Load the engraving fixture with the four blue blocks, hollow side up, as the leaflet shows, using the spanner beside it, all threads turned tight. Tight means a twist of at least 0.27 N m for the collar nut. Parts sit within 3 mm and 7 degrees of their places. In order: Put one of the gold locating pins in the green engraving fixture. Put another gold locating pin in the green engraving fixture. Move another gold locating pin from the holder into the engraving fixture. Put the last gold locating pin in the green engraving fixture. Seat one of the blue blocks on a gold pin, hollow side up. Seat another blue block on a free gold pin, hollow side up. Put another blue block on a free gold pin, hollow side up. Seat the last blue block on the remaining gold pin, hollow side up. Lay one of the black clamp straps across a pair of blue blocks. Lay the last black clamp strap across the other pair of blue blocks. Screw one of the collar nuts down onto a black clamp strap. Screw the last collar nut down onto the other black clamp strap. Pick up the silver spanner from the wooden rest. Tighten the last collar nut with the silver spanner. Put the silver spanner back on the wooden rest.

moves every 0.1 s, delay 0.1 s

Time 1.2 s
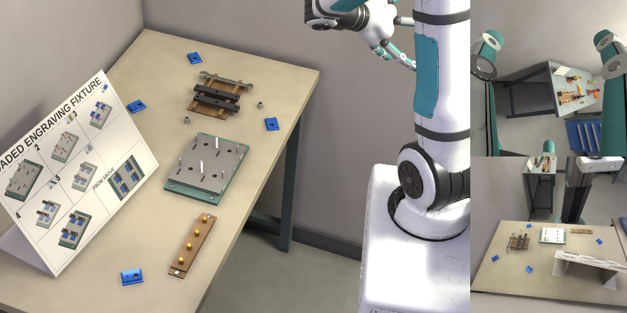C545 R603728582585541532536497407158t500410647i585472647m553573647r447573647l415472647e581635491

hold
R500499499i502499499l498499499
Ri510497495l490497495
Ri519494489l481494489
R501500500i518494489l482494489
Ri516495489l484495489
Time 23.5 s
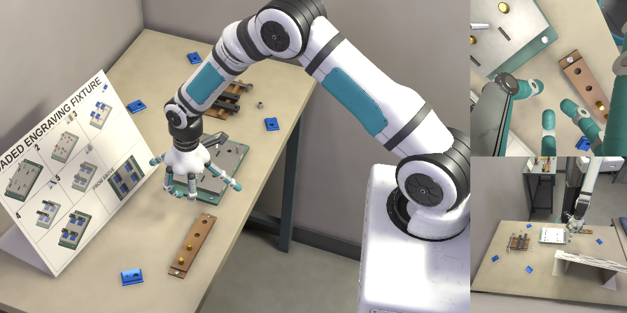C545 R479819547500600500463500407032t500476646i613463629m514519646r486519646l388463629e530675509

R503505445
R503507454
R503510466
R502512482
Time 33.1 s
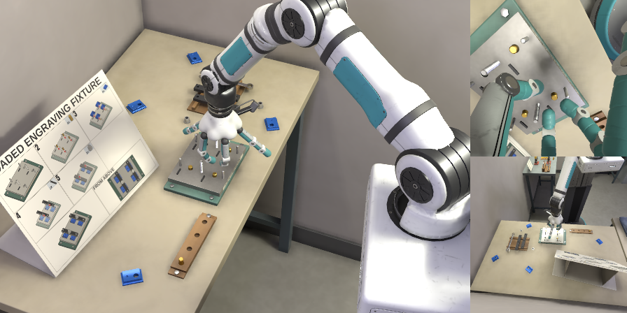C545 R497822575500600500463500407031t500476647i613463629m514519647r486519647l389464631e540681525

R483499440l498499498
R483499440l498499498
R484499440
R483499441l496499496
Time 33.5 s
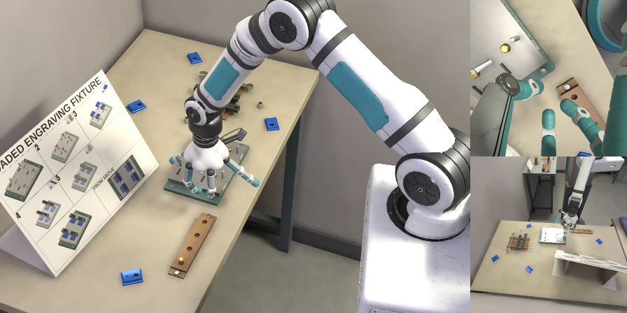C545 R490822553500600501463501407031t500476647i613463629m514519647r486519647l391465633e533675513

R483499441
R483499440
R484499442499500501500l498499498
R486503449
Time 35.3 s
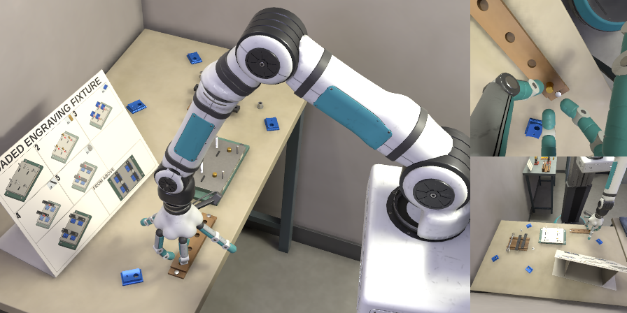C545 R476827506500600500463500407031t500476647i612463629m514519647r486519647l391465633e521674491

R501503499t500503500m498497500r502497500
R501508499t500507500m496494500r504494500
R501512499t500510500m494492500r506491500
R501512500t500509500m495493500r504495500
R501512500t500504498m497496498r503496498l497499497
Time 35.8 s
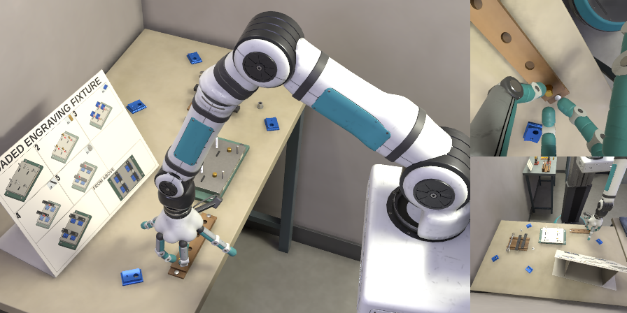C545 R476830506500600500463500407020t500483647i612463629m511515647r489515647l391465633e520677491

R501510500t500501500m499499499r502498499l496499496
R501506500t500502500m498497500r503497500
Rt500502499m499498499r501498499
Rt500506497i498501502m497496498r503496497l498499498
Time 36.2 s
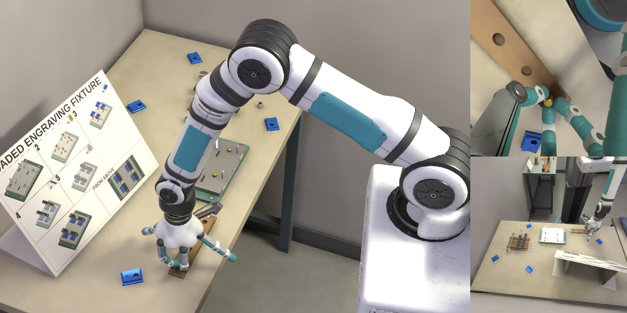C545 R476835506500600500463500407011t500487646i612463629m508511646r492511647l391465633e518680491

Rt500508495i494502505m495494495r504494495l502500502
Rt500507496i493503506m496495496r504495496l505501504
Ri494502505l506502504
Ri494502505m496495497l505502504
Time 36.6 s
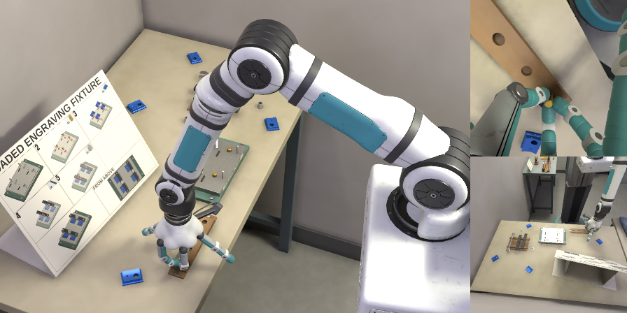C545 R476835506500600500463500407007t500489645i608465634m507509645r493509645l394465635e518680491

Ri494502505l505502504
Ri494502504l506502504
Rl503501502
R501498501
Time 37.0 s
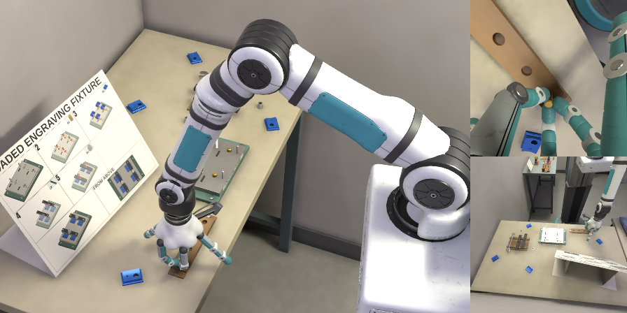C545 R476835506500600500463500407007t500489645i601467639m507510646r493510645l400468640e518680491

R501494501i496501503l501500501
R502488501i494502503
R506479503i496501502l501500501
R511470506i499500500l498500499
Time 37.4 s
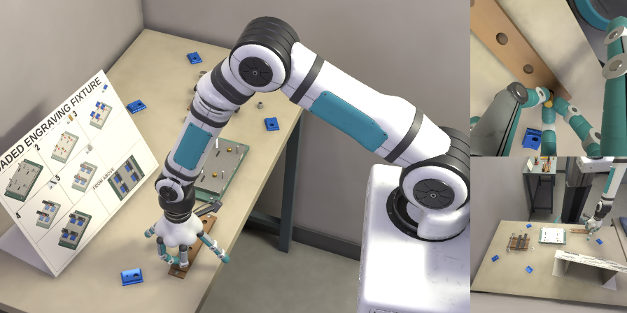C545 R476833506500600500463500407007t500489645i598468641m507510646r493510645l402468641e519678491

R518465512i498501501
R523465515
R519474513
R512484508i497501501r504496498
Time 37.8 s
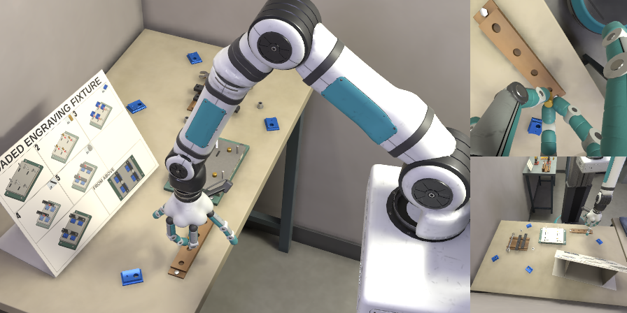C545 R483819510499600500463500407007t500489645i593470644m507510646r493510645l401468640e528666492

R506493503
R502497501
hold
hold
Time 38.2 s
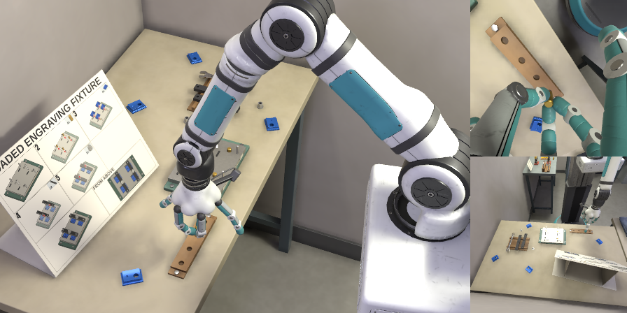C545 R486815512500600500463500407007t500489645i590471645m507510646r493510646l400468640e531662493

hold
B502495500
B504485500
B507474500
R501500504500500500500 B510464500
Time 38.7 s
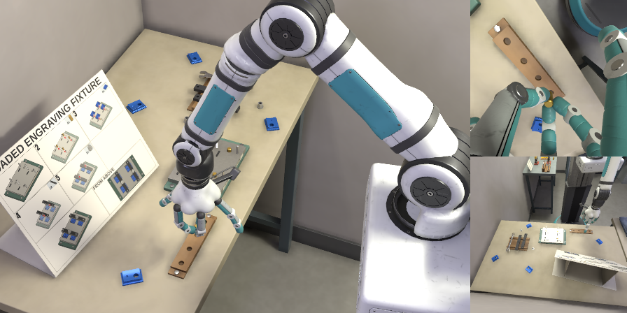C545 R485814514500600500463500407007t500489645i590471645m507510646r493510646l400468640e531663495

B513455501
B515447501
B517442501
B518439500
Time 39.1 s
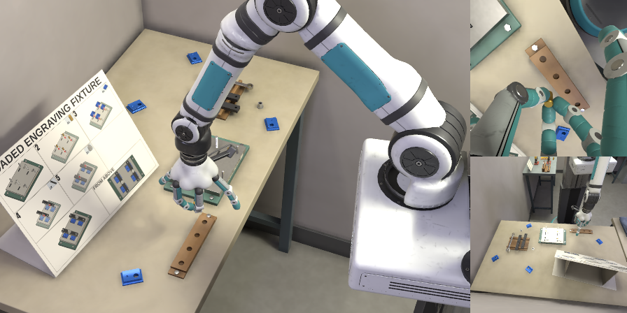C545 R484815534500600500463500407007t500489645i590471645m507510646r493510646l400468640e529663515

B518437500
B518436501
B518437501
B517441500
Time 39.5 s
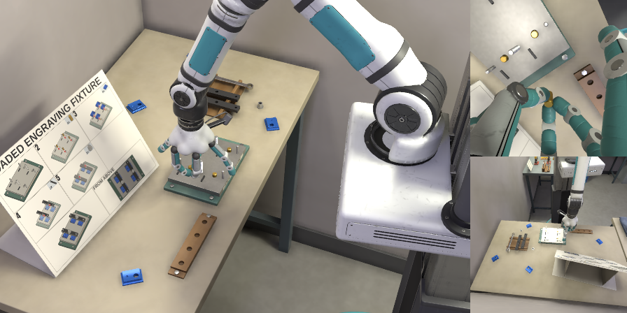C545 R481815562500600500463500407007t500489645i590471645m507510646r493510646l400468640e526663542

B515446500
B513453501
B511461501
B509470500
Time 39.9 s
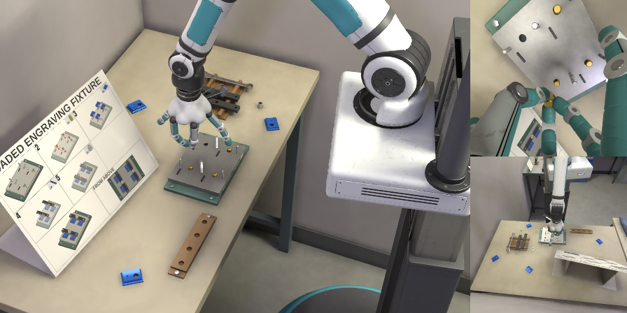C545 R479815587500600500463500407007t500489645i590471645m507510646r493510646l400468640e524662567

B506480500
hold
hold
hold
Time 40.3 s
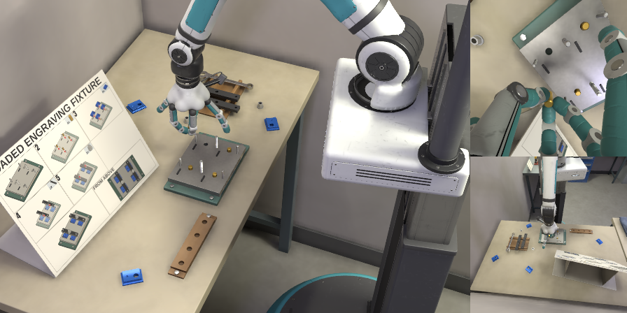C545 R478815597500600500463500407007t500489645i590471645m507510646r493510646l400468640e523662577

R501499499
hold
hold
Rt500505497i499500501m495494496r504495496
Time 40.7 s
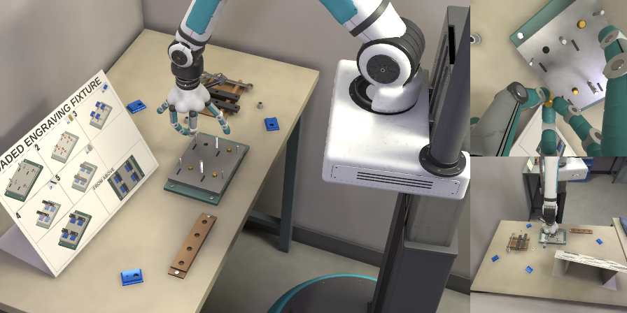C545 R478814596500600500463500407007t500489645i590471645m507510646r493510646l400468640e523662576

hold
hold
R504501502
R507505505
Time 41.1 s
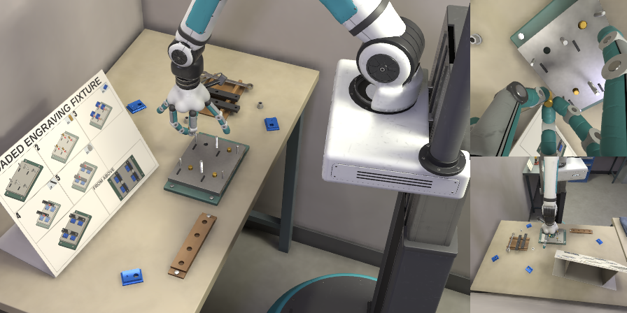C545 R478815596500600500463500407007t500488646i590471645m507509646r493509646l400468640e523662576

R513510509
R517514512
R518518512
R516521511
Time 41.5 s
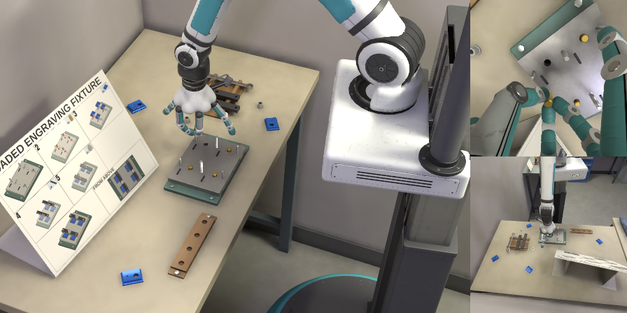C545 R481818599500600500463500407007t500488646i589471646m507509646r493509645l400468640e523664580

R510518506
R504513502
R501506500
hold
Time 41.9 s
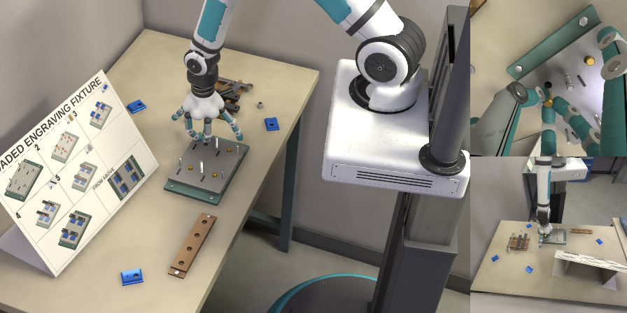C545 R486827602500600500463500407007t500488646i589471646m507509646r493509645l400468640e521670584

hold
Rt500506497r503496497
hold
R501500500
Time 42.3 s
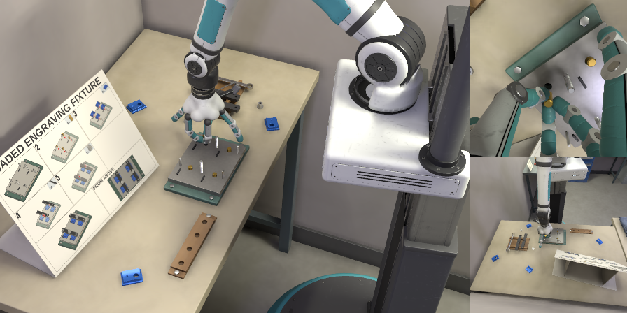C545 R486827602500600500463500407007t500488646i589471646m507509646r493509645l400468640e521670584

R502501501
R503502502
R503503502
R502503502
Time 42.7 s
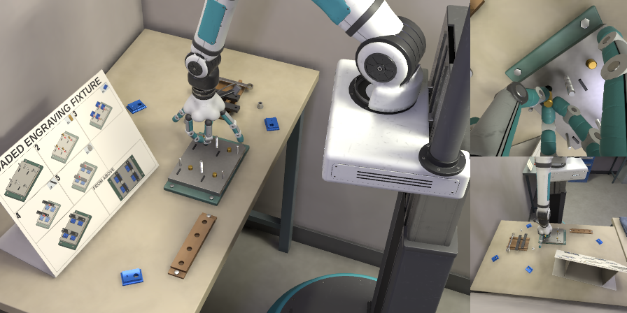C545 R487828603500600500463500407007t500488646i589471646m507509646r493509645l400468640e521671584

R502503501
R502504500
R501504500
R501504500
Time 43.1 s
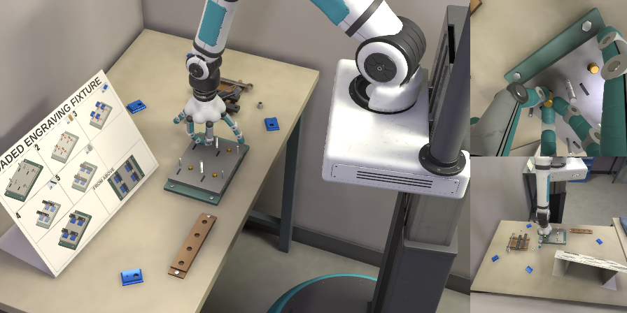C545 R488830603500600500463500407007t500488646i589471646m507509646r493509645l400468640e520672585

R501504500
hold
hold
hold
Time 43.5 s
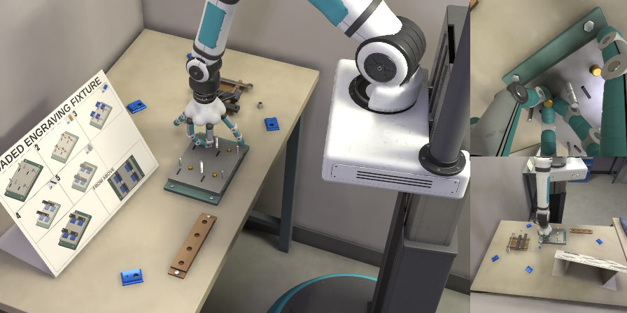C545 R488832603500600500463500407007t500488646i589471646m507509646r493509645l400468640e519673586

Rt500503498m498497498r502498499
Rt500501500m500499500r500499500
Rt500499500m500501500r500501500
R501498500m500501500r500501500
Rt500499499m500501499r499501499
Rt500499500m501501500r499501500
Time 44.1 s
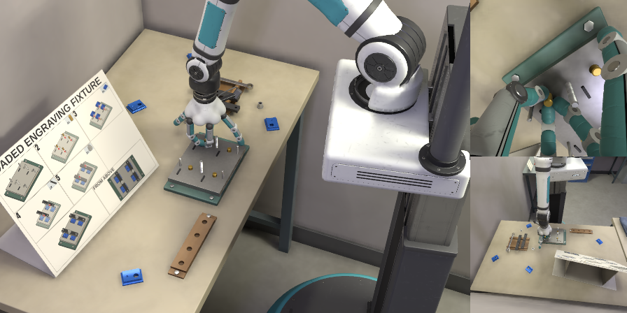C545 R487831603500600500463500407010t500487646i589471646m507510646r492510646l400468640e519673586

R500498500t500495500i502499499m503505500r497504500l499500499
R500496500t500491501i512496493m506508501r495508501l494498495
R501495500i513496492
R501494500t500494501i513496492m504505501l491497493
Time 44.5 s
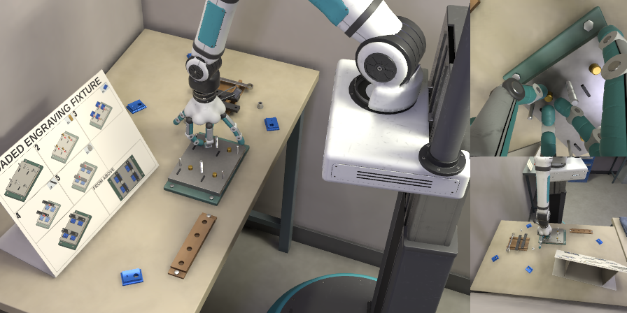C545 R487831603500600500463500407019t500482646i592470644m510514646r490514646l399468639e519673585

R501490500i512496491r498503500l492497493
R501488500i511496491l493497494
R502489500r499501500
R502492500l496499496
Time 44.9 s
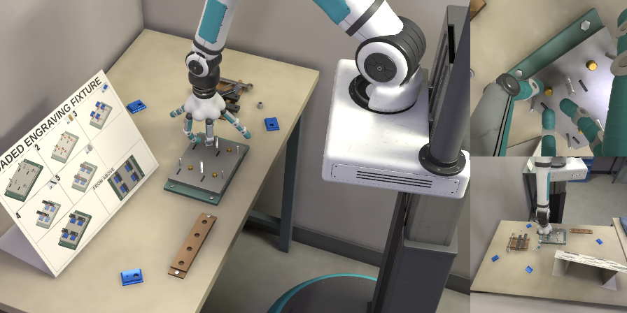C545 R487828603500600500463500407030t500476647i606466635m513519647r486519646l390465632e521670584

R501496500i502499498l498499498
hold
Ri501500499l498499498
Rl499500499
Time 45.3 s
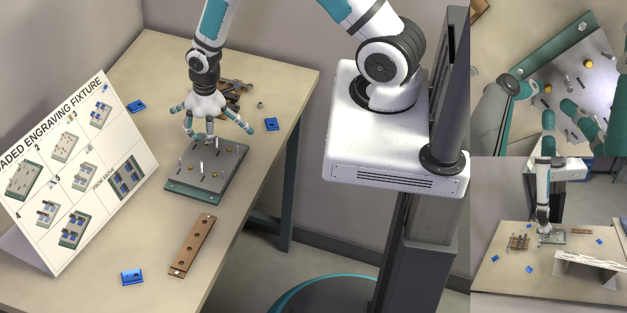C545 R488825603500600500463500407031t500476647i612463630m514519647r486519646l388464630e522668584

R501498500t500499500m501501500r499501501
R501494500t500495500m503504500r497504501
R501489500500501500500t500492500m505507500r495507500
R504483502500504500500t500490500m507509500r494509500
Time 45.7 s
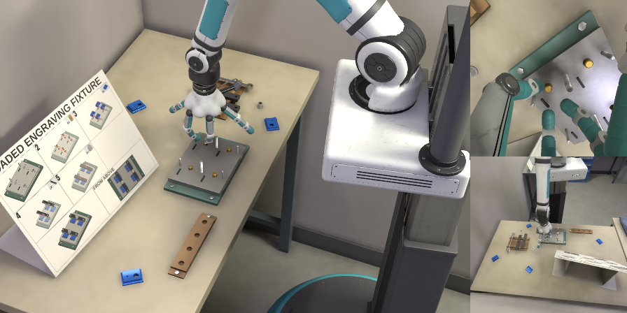C545 R487824603500600500463500407034t500475647i613463629m514520647r485520647l387463629e522668584

R509481504500510500500t500491500m506508500r495508500
R519487510500524500500
R528495516500538500500
R533501520499545500500r499501500
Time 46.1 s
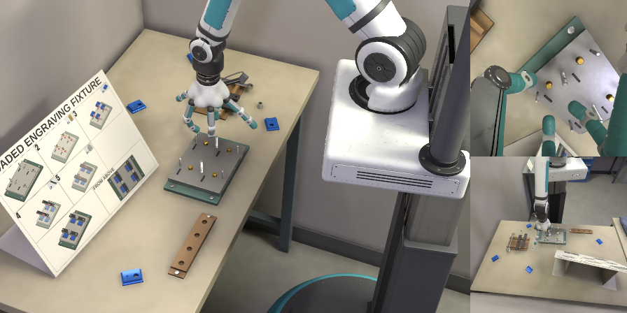C545 R491818605500600500447500415056t500464647i613463629m521529647r479529647l387463629e527662584

R535503521500548500500
R536503521500548500500
R536503520500548500500
R536503520500549500500
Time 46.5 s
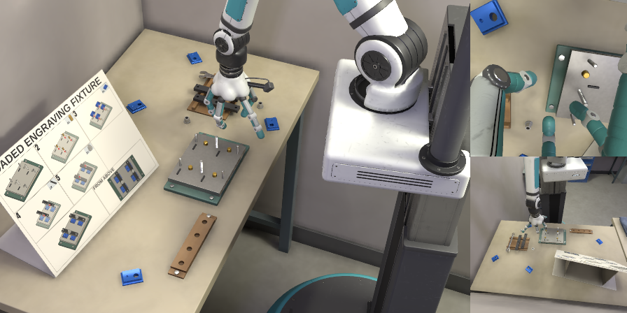C545 R506819614500600500405500470058t500463647i613463629m522530647r478530647l387463629e534661591

R536503520500549499500
R536503520500549499500
R536504520500548500500
R533505519500545500500
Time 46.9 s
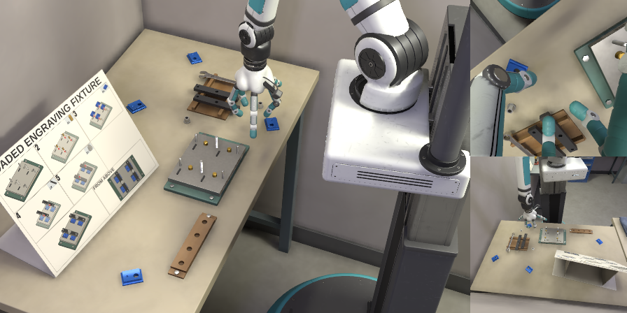C545 R521820623500600500409500542058t500463647i613463629m522530647r478530647l387463629e542661599

R529507517500540499500
R520514511500527499500
R510521504501513500500
R503521501501504500500
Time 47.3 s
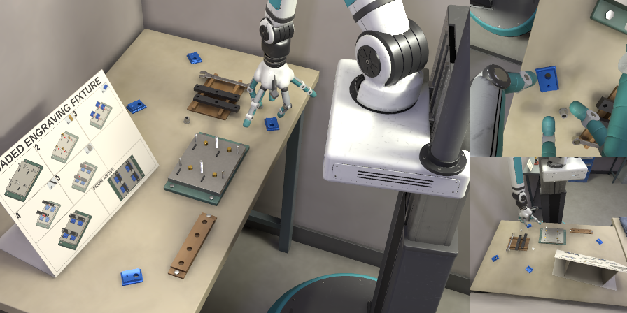C545 R532823629500600499444501583058t500463647i613463629m522530647r478530647l387463629e548664607

R501515500
R501508499
hold
hold
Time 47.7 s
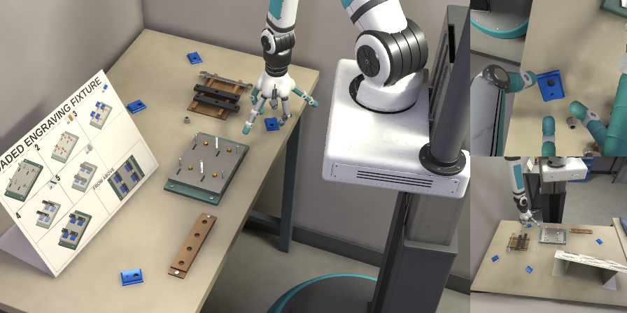C545 R534832630500600500449500586058t500463647i613463629m522530647r478530647l387463629e546670611

hold
hold
R500499499
R500499498
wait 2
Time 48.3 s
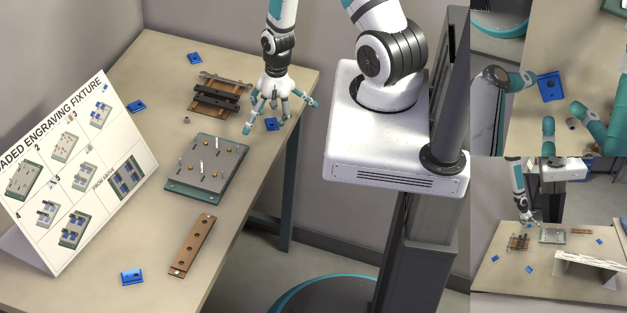C545 R534832630500600500449500586058t500463647i613463629m522530647r478530647l387463629e546670611

hold
R501502500
R500505500
R500509500
R501511499
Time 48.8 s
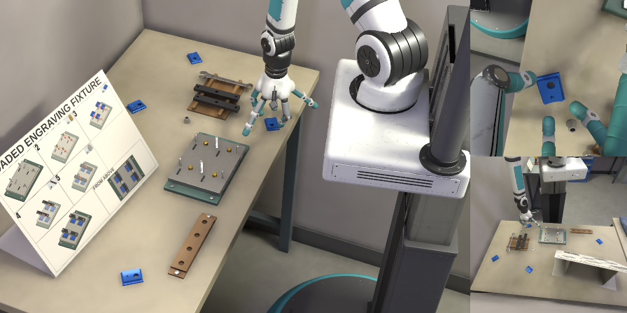C545 R534833630500600500449500586058t500463647i613463629m522530647r478530647l387463629e545671611

R501511499
R500509500
hold
R501501499
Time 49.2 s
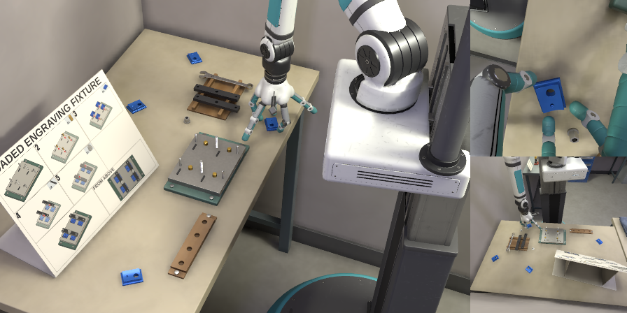C545 R533838630500600500449500586058t500463647i613463629m522530647r478530647l387463629e544675614

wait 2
Rt500503500m499498500r501498500
Rt500506500m497496500r503495500
Rt500506500m497496500
Rt500506500m497496500r503495500
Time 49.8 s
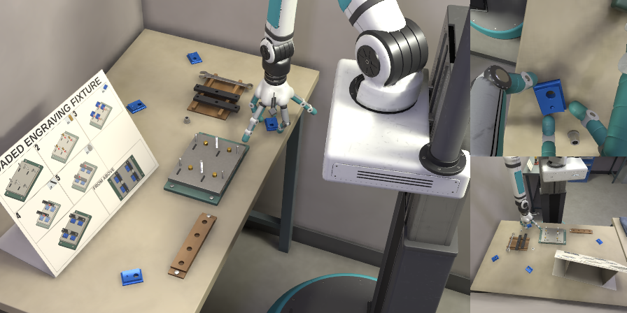C545 R534838630500600500449500586054t500466647i613463629m521528647r479528647l387463629e544675614

Rt500506500m497496500r504495500
Rt500506500m497496500r504495500
Rt500501500m497496500r501499500
Rt500500499m497496500
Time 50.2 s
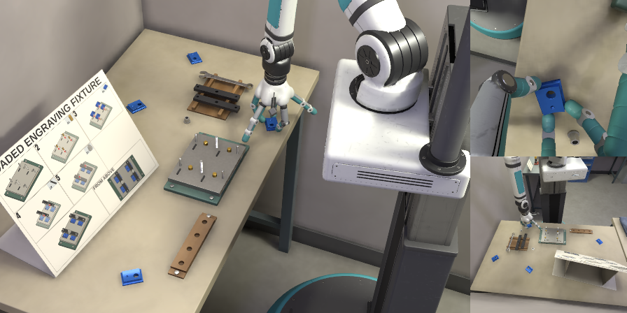C545 R534838630500600500449500586043t500471647i613463629m518524647r482524647l387463629e544675614

Rm496495500r500500499
Rt500506498i499500501m498498498r503495498l501500501
Rt500509497i496501504m497496497r505493497l504501504
Ri494502505l506502505
Ri494502505l506502506
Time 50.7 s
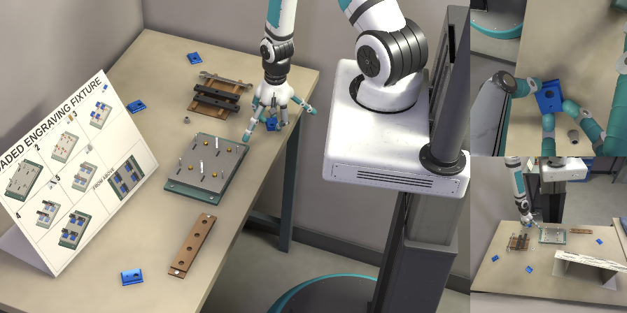C545 R534838630500600500449500586038t500473647i611464631m516521646r484523647l389464631e544675614

Ri494502505l506502505
Ri494502505m496497498l506502505
Ri494502504l506502505
Ri494502504l504501503
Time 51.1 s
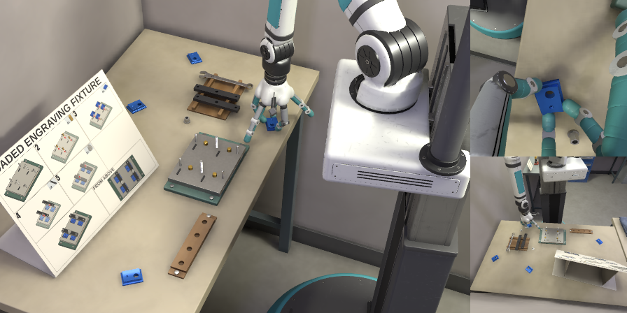C545 R534838630500600500449500586038t500473647i605466636m516521646r484523647l395466636e544675614

R501499500i495502503l501500500
R501497500i494502504
R501493499
R498488497499496500500t500505498m497498499r505495498
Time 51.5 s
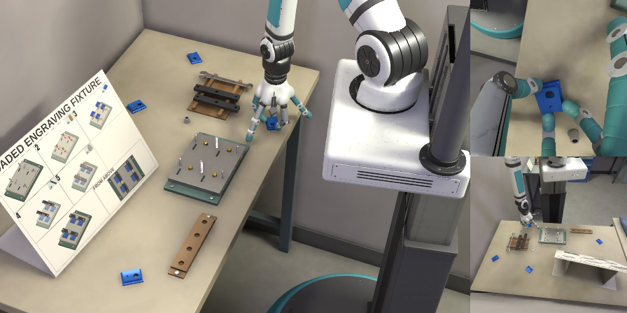C545 R534838630500600500449500586038t500474647i598468641m515521646r483523647l401468641e544675614

R494484495500489500500i500500499m498499500r504495498l494498496
R484483491500475501500i502499498
R476483485500462501500i504499498m498499499l493498495
R471484481500454500500r504494497
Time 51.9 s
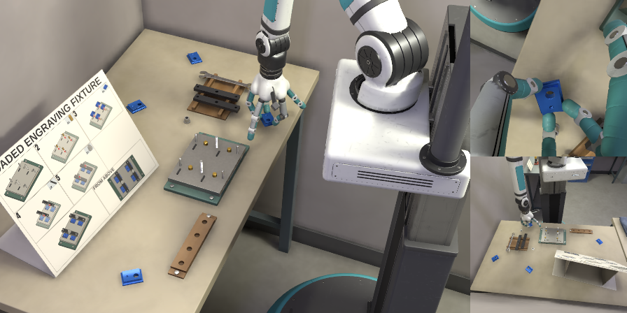C545 R530832628500600500434500575038t500474647i595469642m516521647r484524647l400467640e543670609

R470484480500451500500m497498498r505494497
R469484480500451500500t500506498i499500500l500500499
R469484481500451501500l501501501
R470485481500451501500i498500501r505493497l502501501
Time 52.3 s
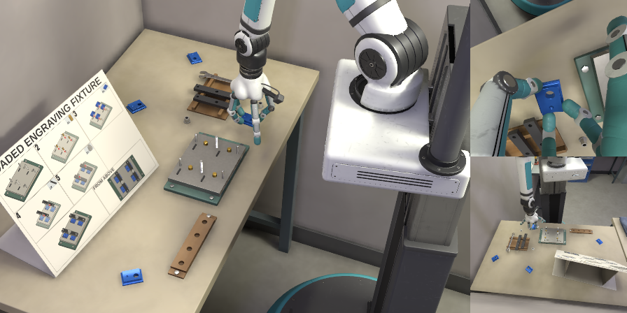C545 R515824619500600500400500504038t500474647i598468641m516521646r484524647l397466637e537665599

R470485481500451501500i497501502
R470484481500450500500
R469484481500450500500i497501502l504501502
R469484481500451501500l506502504
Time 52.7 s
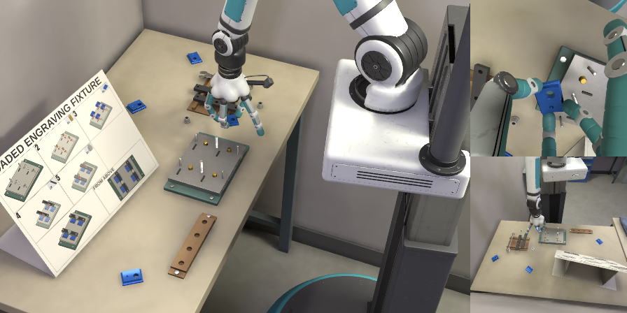C545 R503819612500600500418500443038t500474647i595469642m516521646r484524647l398467638e533661590

R470485481499451501500
R473488482500455500500l505502503
R476494485500461500500
R485507491500475501500
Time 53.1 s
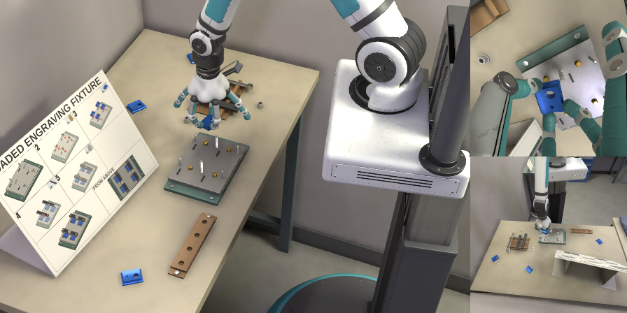C545 R489812603500600500483500401038t500474647i594469643m516521646r484524647l405469642e529659581

R494519496499489501500
R500526499
R501527500500499500500t500505498i501500499m498499499r505494497l499499499
R501522500i503499498l497499498
